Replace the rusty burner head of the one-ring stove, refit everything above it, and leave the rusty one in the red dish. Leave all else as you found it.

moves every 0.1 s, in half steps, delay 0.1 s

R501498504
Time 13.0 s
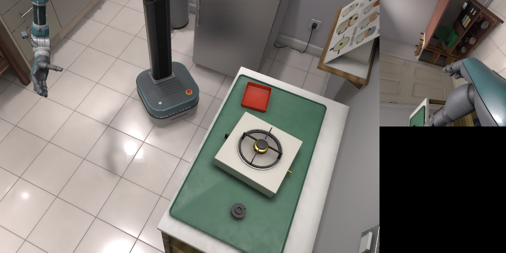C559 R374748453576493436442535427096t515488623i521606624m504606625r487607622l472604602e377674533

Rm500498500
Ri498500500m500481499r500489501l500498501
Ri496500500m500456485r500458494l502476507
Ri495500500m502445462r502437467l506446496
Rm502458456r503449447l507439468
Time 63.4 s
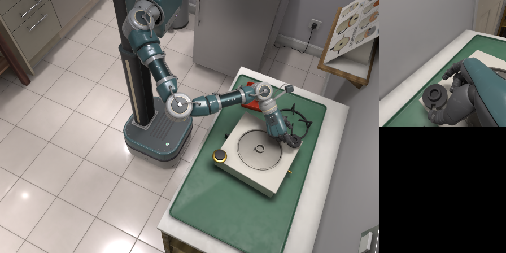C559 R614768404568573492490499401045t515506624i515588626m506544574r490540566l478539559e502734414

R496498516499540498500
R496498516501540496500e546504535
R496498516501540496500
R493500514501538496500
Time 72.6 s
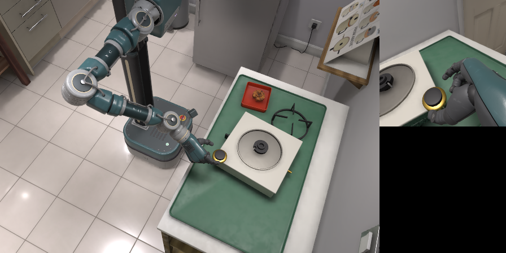C559 R536770384572567518524501403044t515506624i515588625m506543574r490540566l478539559e424698407

R492504500500504500500
hold
hold
hold
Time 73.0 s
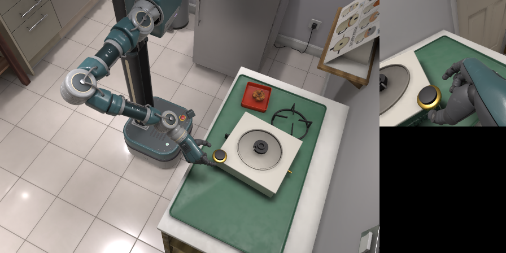C559 R534772384573567516521501402044t515506624i515588625m506543574r490540566l478539559e424698407

hold
R512510505500498500500
R524520506502498501500
R529526507502498501500
R529522507
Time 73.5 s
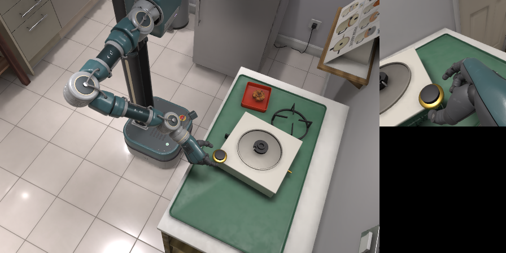C559 R537774384572567518522502402044t515506624i515588625m506543574r490540566l478539559e426700406

R523520508
R521516509t500502500i500497500
R512510505t500508500i500491500
R505504505t500511500i500487500
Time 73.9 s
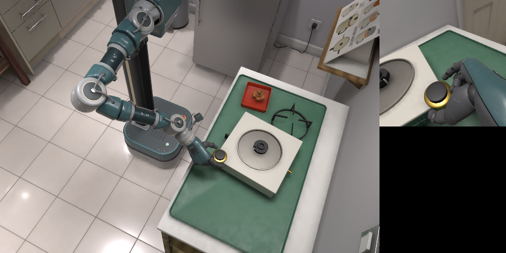C559 R542778385572567518522503402042t515507624i515586625m506543574r490540566l478539559e431704404

Rt500511500i500488500
Rt500501500i500498500
Rt501508499i501491499m500500497r500500498l501500498
R501500502t501516498i501484498r500500497
Rt501517498i502482497m500500497l501501497
R501490502t501520497i502480496m500500497r500500497
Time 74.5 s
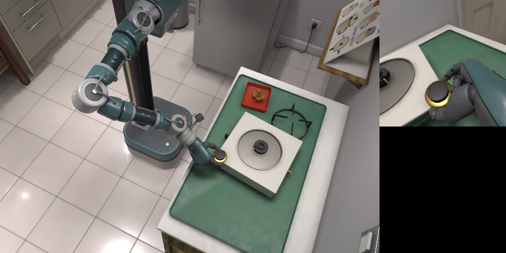C559 R542779385572567518522502402034t515512624i515579625m506543572r490540564l479539558e432704403

R503476503499500502500m500500497r500500497l501500498
R512464505499502502500m500500497l500500498
R523462510499508504500m500500497r500500497l500500498
R535462514499512502500
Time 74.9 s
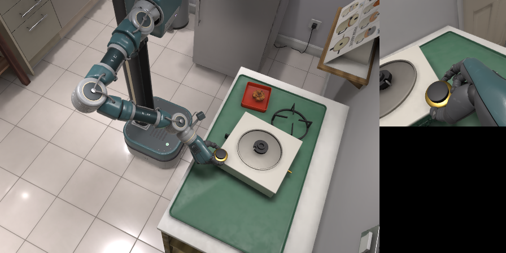C559 R543776385571568517521502402033t514513624i516579625m507543569r490540561l479540555e431704403

R543462516499514502500m500500497r500501497l500501498
R550464516498516501500
R552470517498514501500i501481497m500500497l500501498e550518485
R552478517498514499500t503520497m500501498r499501498l500501498e559520487
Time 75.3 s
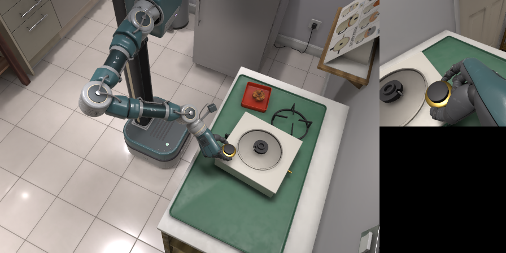C559 R551769387571570510512502401033t514513624i516579625m507544565r490541558l479541553e437707401

R552484515499516498500e563518488
R553490519499518498500
R554490517499518498500t502520497i503480497m500501499r500502499
R552494517498516501500
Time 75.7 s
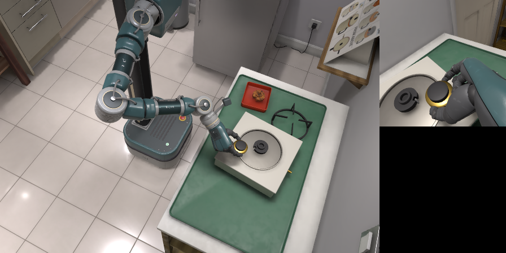C559 R562766390572569502501501400034t515513624i514579625m507544563r490542556l478542551e449711399

R552496517498516501500
R553496519499514498500
R552498517499514496500
R547498515499514496500
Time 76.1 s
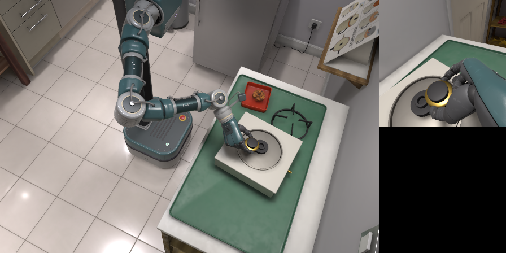C559 R573765393572569493490501400034t515513624i515579625m506545562r490543555l478542551e464716398

R538498513499512496500
R528502511501510496500
R519510508
R510512506
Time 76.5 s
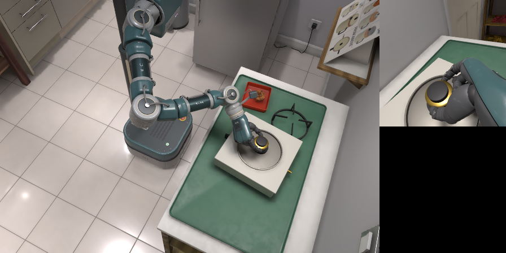C559 R582766395573567487482501402034t515513624i515579625m506545562r490543555l478542551e475720400

R503504503499500498500
hold
hold
hold
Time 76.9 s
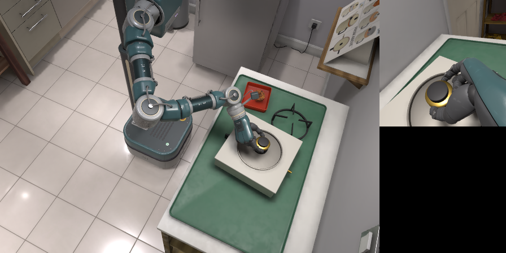C559 R583767395573567487481501402034t515513624i515579625m507545562r490543555l478542551e476721400

R499504502
R499512502499500498500
R499516502
R499514504
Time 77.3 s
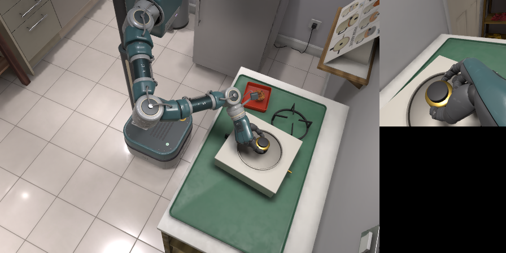C559 R583769395574566487481501402034t515513624i515579625m507545562r490543555l478542551e476722401

R499514504
R499514504e504500501
R499508502
hold
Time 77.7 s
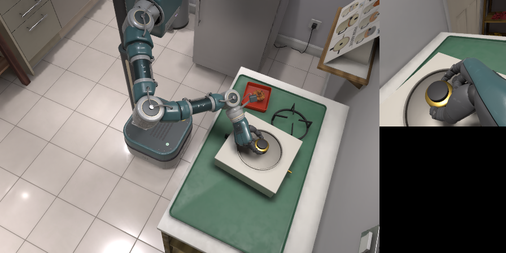C559 R583772395574566487481501402034t515513624i515579625m507545562r490543555l478542551e477723401

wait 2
Rt501515498i501485498
Rt500505500i500495500
Rt500499500i500501500
Rt500499500i500501500
Rt500498500i500502500
Rt500498500i500502500
Rt500495500i500506500m500499502r500499501l500499501
Rm500499505r500499502
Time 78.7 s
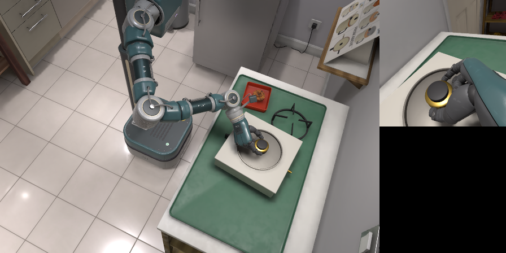C559 R583772395574566487481501402038t515510624i515582626m506545562r490543555l478542551e477723401

Rm500499506r500498506l501498505
R499496502t500499500m500500506r500499504l501499504
R495482503m500500506r500499507
R489466507t500502500i500499500m500500506r500499506l500499505
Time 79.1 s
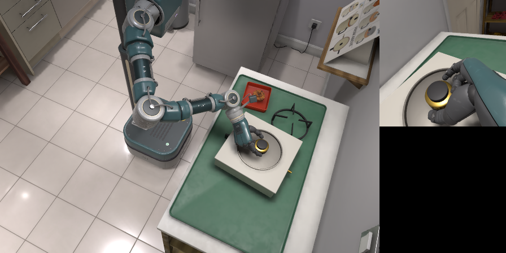C559 R583772395574566487481501402045t515506624i515587626m506544569r490541560l479540555e477723401

R491446515t500508500i500493500
R502438524501502502500t500511500i500489500
R528450551502502506500t500511500i500489500e547490506
R554472579501502510500t500510500i500488500e583500518
